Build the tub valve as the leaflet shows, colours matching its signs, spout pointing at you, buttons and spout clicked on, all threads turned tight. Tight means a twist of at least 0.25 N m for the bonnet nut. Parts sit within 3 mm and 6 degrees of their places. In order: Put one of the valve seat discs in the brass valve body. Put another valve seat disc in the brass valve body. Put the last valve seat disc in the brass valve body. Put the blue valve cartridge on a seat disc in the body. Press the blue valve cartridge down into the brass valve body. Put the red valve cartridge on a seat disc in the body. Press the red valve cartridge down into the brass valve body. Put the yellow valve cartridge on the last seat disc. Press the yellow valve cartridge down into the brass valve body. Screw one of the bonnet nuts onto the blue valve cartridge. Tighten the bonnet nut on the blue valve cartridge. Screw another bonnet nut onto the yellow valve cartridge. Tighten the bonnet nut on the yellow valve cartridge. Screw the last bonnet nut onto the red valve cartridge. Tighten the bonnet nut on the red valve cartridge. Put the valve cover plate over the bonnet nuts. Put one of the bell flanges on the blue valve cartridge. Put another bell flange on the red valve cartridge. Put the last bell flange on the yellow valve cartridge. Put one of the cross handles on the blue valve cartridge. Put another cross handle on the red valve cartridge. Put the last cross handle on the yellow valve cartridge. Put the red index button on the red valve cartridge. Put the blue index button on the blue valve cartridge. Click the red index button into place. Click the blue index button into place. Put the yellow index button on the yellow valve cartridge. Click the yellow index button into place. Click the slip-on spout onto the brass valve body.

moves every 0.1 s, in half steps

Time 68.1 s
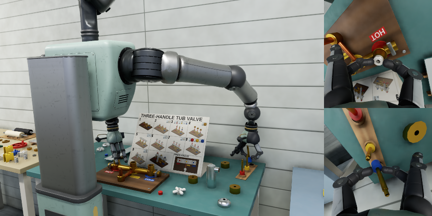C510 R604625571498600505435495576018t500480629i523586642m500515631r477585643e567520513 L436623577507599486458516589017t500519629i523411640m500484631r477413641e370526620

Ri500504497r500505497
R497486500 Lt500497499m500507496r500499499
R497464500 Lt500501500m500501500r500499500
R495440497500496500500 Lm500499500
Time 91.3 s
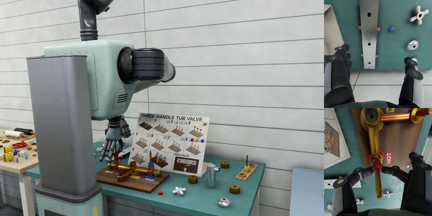C510 R437618576499600496455496411018t500480629i523578645m500515630r477586642e502514568 L427606644500600501415499553126t500576645i523427646m500426647r477425647e363508621

hold
R502502499
R500504497
R500506497
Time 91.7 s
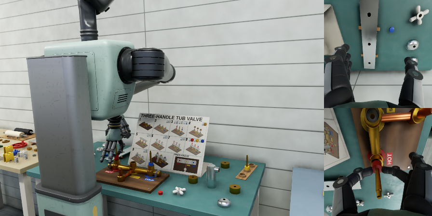C510 R437619577499600495455495411018t500480629i523578645m500515630r477586642e502515567 L427606644500600501415499553126t500576645i523427646m500426647r477425647e363508621

R500506497
R500504497
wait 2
Rt500503499m500494497r500502499
Rt500501500m500498499r500501500
Rt500499500m500501500
hold
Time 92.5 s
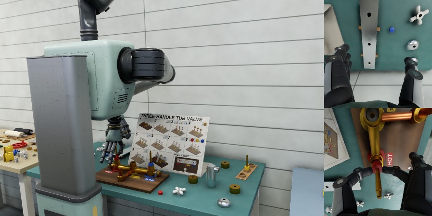C510 R437620577499600495455495411021t500479629i523578645m500517631r477585642e502516567 L427606644500600501415499553126t500576645i523427646m500426647r477425647e363508621

Rt500499500m500501500
Rt500499500
Rt500497500i500502499m500503500r500502499
Rt500492501i500509495m500509500r500507495
Rt500489500i500514492m500511500r500510493
Rt500491501i500514492m500510500r500512491
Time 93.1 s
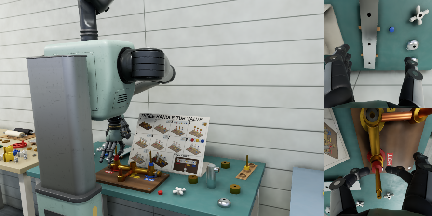C510 R437620577499600495455495411037t500471629i523588640m500526631r477592638e502516567 L427606644500600501415499553126t500576645i523427646m500426647r477425647e363508621

Rt500495500i500512492
Ri500509493r500508493
R502502499i500508494
R502514499507500499500
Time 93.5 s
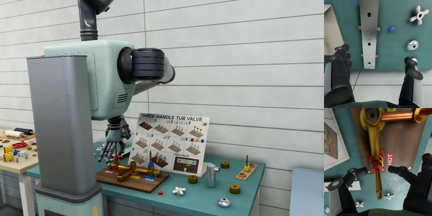C510 R437621577499600496455496411044t500468629i523600631m500530631r477601630e502516567 L427606644500600501415499553126t500576645i523427646m500426647r477425647e363508621

R503526497512500495500t500501500r500502498
R503528497i500502498
R502522499504500499500
R502520499
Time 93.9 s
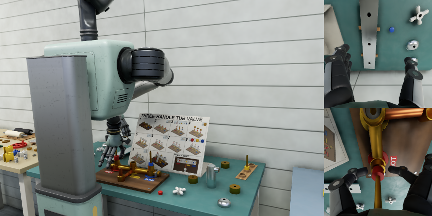C510 R437626577501600501455501411044t500468629i523602629m500530631r477602629e500519567 L427606644500600501415499553126t500576645i523427646m500426647r477425647e363508621

R502520499
R503522497
R503522497
R502520496
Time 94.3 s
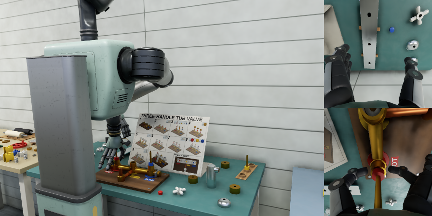C510 R437628577501600502455502411044t500469629i523602629m500530631r477602629e499520567 L427606644500600501415499553126t500576645i523427646m500426647r477425647e363508621

R503524495e502524496
Re503528495
hold
hold
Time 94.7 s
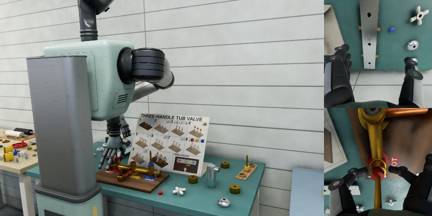C510 R437628577500600501455501411044t500469629i523602629m500530631r477602629e500522567 L427606644500600501415499553126t500576645i523427646m500426647r477425647e363508621

hold
R505502496
R505478496
R502446496
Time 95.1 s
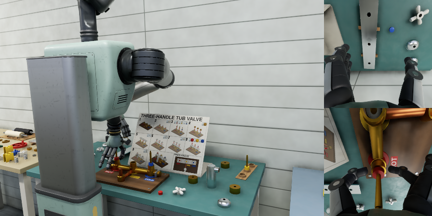C510 R437625577501600501455501411044t500469629i523602629m500530631r477602629e501521567 L427606644500600501415499553126t500576645i523427646m500426647r477425647e363508621

R500418494t500503500m500498500
R503402495500502500500e512432505
R512398492t500504499i500499501m500496498r500499501e517410504
R545416488500508500500t500501500i500500501m500499500r500501500e545416490
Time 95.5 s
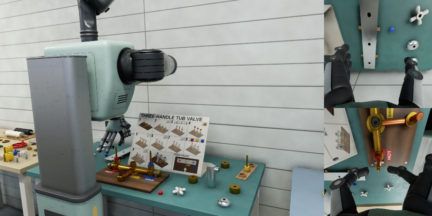C510 R439605576501600502453502412038t500471629i523602629m500527630r477602629e504507568 L427606644500600501415499553126t500576645i523427646m500426647r477425647e363508621

R579446479498512501500m500499500e573424477
R601468476498514501500t500503499i500497503m500494499r500497502e587442467
R610480474498514501500t500501500i500499500m500499500r500499500
R607490471498514501500m500498500
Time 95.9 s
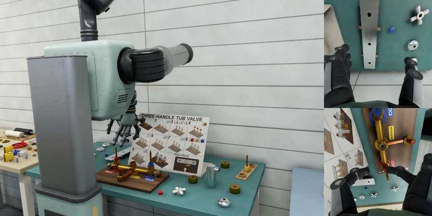C510 R461598572500600501444500417034t500473629i523600631m500525630r477601630e522494561 L428606644500600501415499553126t500576645i523427646m500426647r477425647e363508621

R608492472500516500500t500504499i500498502m500494498r500499502
R607496474500516500500t500501500i500502499m500500501r500501500
R608498475500514500500r500501500e592490426
R608500472500514500500r500501499e582490421
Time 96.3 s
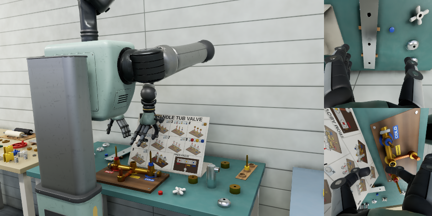C510 R484598567499600501435500424032t500474629i523602629m500524631r477602629e544493547 L427606644500600501415499553126t500576645i523427646m500426647r477425647e363508621

R607500474500514500500m500502500e577500415
R608500472498514501500e578512403
R607502474498514501500r500503498
R610504474500514500500
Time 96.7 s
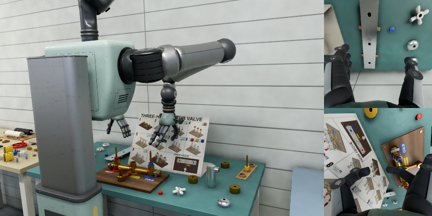C510 R507598561498600500427498431034t500474629i523603629m500525630r477601630e561493526 L428606644500600501415499553126t500576645i523427646m500426647r477425647e363508621

R608506475499514498500r500502498
R608504475499516498500
R607504476500516500500
R607506476500514500500e521504418
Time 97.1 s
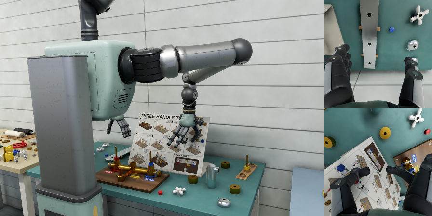C510 R531599556497600500420498440034t500474629i523603629m500525630r477603629e570496505 L428606644500600501415499553126t500576645i523427646m500426647r477425647e363508621

R608506478500514500500e513502430
R608506481499514498500
R608508484499514498500
R609508488500514500500
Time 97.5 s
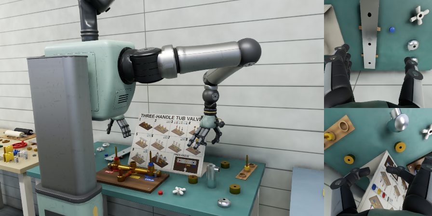C510 R554601553497600499414497449034t500474629i523603629m500525630r477602629e573497490 L428606644500600501415499553126t500576645i523427646m500426647r477425647e363508621

R608510491500516500500
R608512493500516500500
R605512499499514498500e499500514
R604514507499514498500e500502527
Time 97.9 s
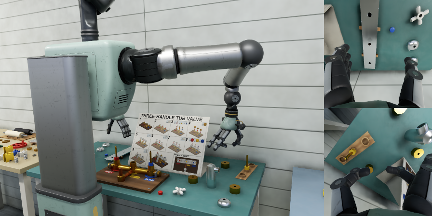C510 R578604552496600499409496459034t500474629i523603629m500525630r477602629e573498487 L428606644500600501415499553126t500576645i523427646m500426647r477425647e363508621

R601516518500514500500e499518541
R588520525500512500500e496526554
R570520532499512498500e494520566
R549518535500510497500
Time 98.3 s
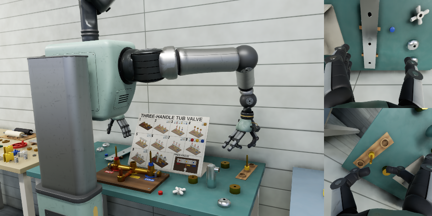C510 R596609559495600499406495467034t500474629i523603629m500525630r477602629e572502497 L428606644500600501415499553126t500576645i523427646m500426647r477425647e363508621

R529514530500506497500
R513506518
hold
hold
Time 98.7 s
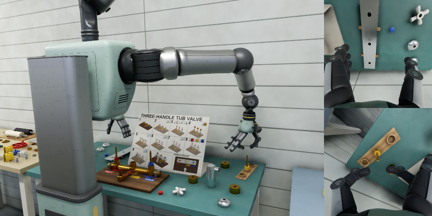C510 R599610562496600499405496469034t500474629i523603629m500525630r477602629e571504504 L428606644500600501415499553126t500576645i523427646m500426647r477425647e363508621

R497496497
hold
hold
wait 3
R495498497
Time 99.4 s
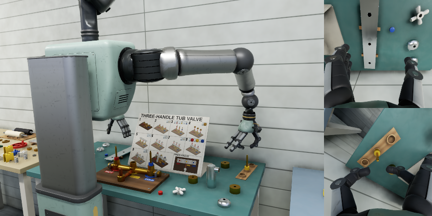C510 R599610562496600499405496469034t500474629i523603629m500525630r477602629e571504503 L428606644500600501415499553126t500576645i523427646m500426647r477425647e363508621

hold
hold
R497498500
hold
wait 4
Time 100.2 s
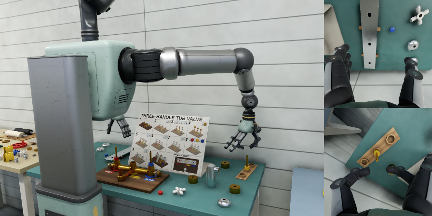C510 R599610562496600499405496469034t500474629i523603629m500525630r477602629e571504503 L428606644500600501415499553126t500576645i523427646m500426647r477425647e363508621

R497514497
R498532494
R498546494
R499556496501502502500
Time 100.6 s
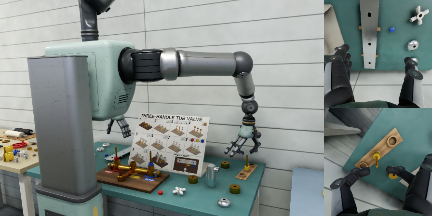C510 R599618562496600499405496469034t500474629i523603629m500525630r477602629e571507504 L428606644500600501415499553126t500576645i523427646m500426647r477425647e363508621

R497560497
R497558497500500500500
R499548498
R497540500t500502500m500498500
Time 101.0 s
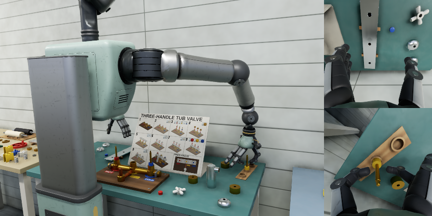C510 R599631562495600499405495470034t500474629i523603629m500525630r477602629e569515509 L428606644500600501415499553126t500576645i523427646m500426647r477425647e363508621

R496528498t500505500m500495500
R496518498
R499508498m500495500
Rt500503500m500495500
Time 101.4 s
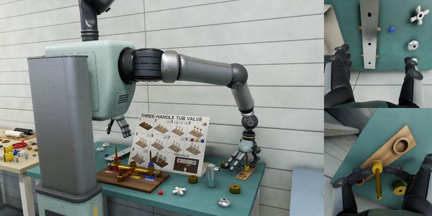C510 R599634562496600499405495470024t500478629i523603629m500520630r477602629e568518510 L428606644500600501415499553126t500576645i523427646m500426647r477425647e363508621

Rm500495500
Rt500503500
Rt500500499m500498499
Rt500503498i500497502m500493496r500495504
Rt500506496i500494505m500488493r500494505
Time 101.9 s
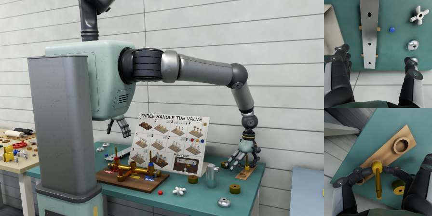C510 R599634562496600499405496469020t500479629i523602630m500516630r477602630e568518510 L428606644500600501415499553126t500576645i523427646m500426647r477425647e363508621

Ri500494505r500494505
Rt500508496i500494505m500488495r500494505
Ri500494505r500494505
Ri500493505r500493505
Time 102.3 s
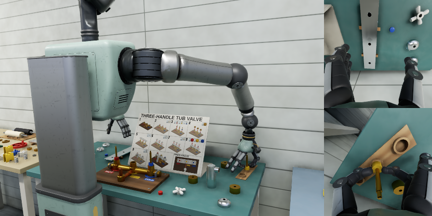C510 R599634562496600499405495469018t500480628i523595636m500515630r477594636e568518510 L428606644500600501415499553126t500576645i523427646m500426647r477425647e363508621

Rt500508496i500493505r500493504
Ri500496503r500495503
Ri500497502m500489495r500494503
R497492497i500499500m500490495r500493504
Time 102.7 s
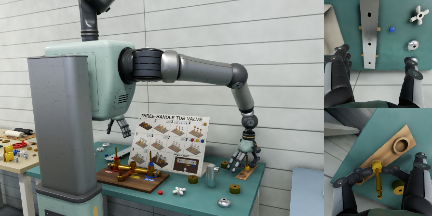C510 R599634562496600499405495469018t500480628i523589640m500515630r477587641e568518510 L428606644500600501415499553126t500576645i523427646m500426647r477425647e363508621

R497484497t500507497
R499474498i500499501m500490495r500495503
R499468498t500506497i500495503
R497464500i500496502m500491496
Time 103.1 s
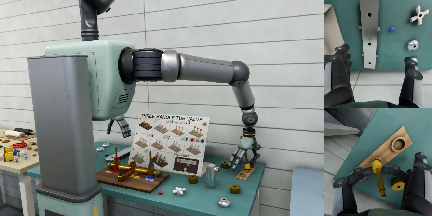C510 R599630561496600499405496469017t500480629i523588641m500515630r477580645e569515508 L428606644500600501415499553126t500576645i523427646m500426647r477425647e363508621

R499464498t500505498i500501499
R497478497m500492496r500500499
hold
R496498498t500504498m500493496
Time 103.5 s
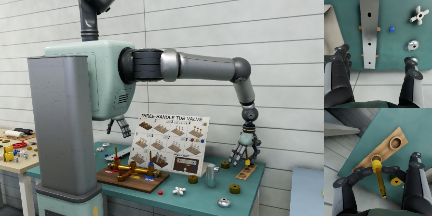C510 R599625561496600499405496470017t500480629i523583643m500515631r477579645e570513507 L428606644500600501415499553126t500576645i523427646m500426647r477425647e363508621

Rr500499501
R497494500m500494497
R496476498r500498501
R492456497500498500500
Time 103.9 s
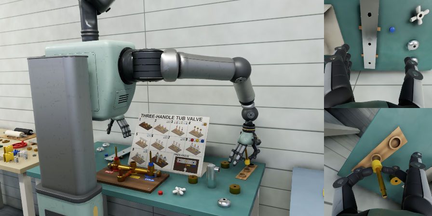C510 R599624561495600499405495469017t500480629i523584643m500515631r477578645e570512506 L428606644500600501415499553126t500576645i523427646m500426647r477425647e363508621

R482436494498496501500e504462486
R468424493500496503500e507454478
R445422492500496503500
R424430489498496501500
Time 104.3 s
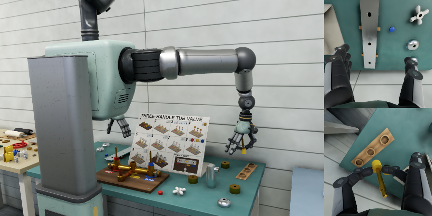C510 R592609560494600499406494467017t500480629i523584643m500515631r477577645e572503499 L428605644500600501415499553126t500576645i523427646m500426647r477425647e363508621

R410446485498496501500
R400456486500496503500
R396472484498494504500
R395480485
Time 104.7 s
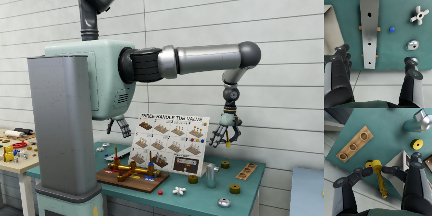C510 R571600557493600498407493463017t500480629i523584643m500515631r477577645e573499490 L428606644500600501415499553126t500576645i523427646m500426647r477425647e363508621

R392486485500496503500e499494498
R392492485500494503500e500492506
R393492487498494504500
R389492491498496504500
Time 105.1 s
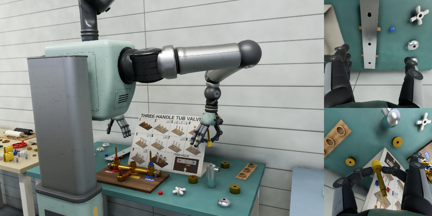C510 R548598554492600498409492460017t500480629i523584643m500515631r477577645e573498491 L428606644500600501415499553126t500576645i523427646m500426647r477425647e363508621

R390494492500496503500
R391494497500494503500
R389494501498494504500e488496566
R389492503498496504500e483494575
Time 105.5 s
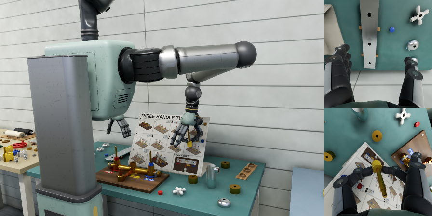C510 R525597553490599497410490457017t500480629i523584643m500515631r477577645e571498501 L428606644500600501415499553126t500576645i523427646m500426647r477425647e363508621

R390492505500496503500e477494581
R393492508500494503500
R393492514500494503500
R392492516500496503500
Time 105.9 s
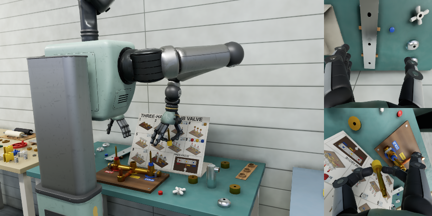C510 R501595556489599496412488454017t500480629i523584643m500515631r477577645e565498519 L428606644500600501415499553126t500576645i523427646m500426647r477425647e363508621

R395494520500496503500
R393496524501494504500e438502593
R393506524501494504500
R398516523500496503500
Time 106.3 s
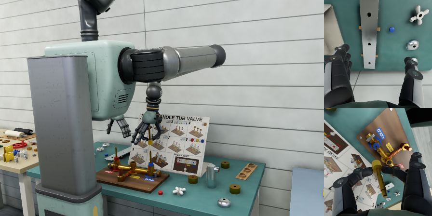C510 R478596560487599496414487450017t500480629i523584643m500515631r477577645e552499540 L427606644500600501415499553126t500576645i523427646m500426647r477425647e363508621

R408536522500496503500
R416554520500496503500
R441566511500496503500
R466568506501496504500
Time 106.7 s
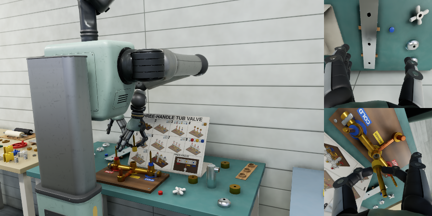C510 R461606565486599494416485448017t500480629i523584643m500515631r477577645e537509553 L427606644500600501415499553126t500576645i523427646m500426647r477425647e363508621

R486560502e481540509
R496544498501498502500
R499522498
R500508497
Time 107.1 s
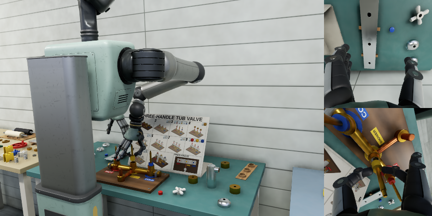C510 R458617565485599494417484446017t500480629i523584643m500515631r477577645e534515555 L428606644500600501415499553126t500576645i523427646m500426647r477425647e363508621

hold
hold
hold
Rt500503499m500494496
R502498499
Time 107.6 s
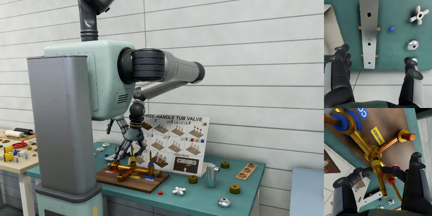C510 R458617565485599494417484446017t500480629i523584643m500515630r477577645e534516554 L427606644500600501415499553126t500576645i523427646m500426647r477425647e363508621

R503498497
R503498497
Rt500504498m500493496
hold
Rt500505498m500491496
hold
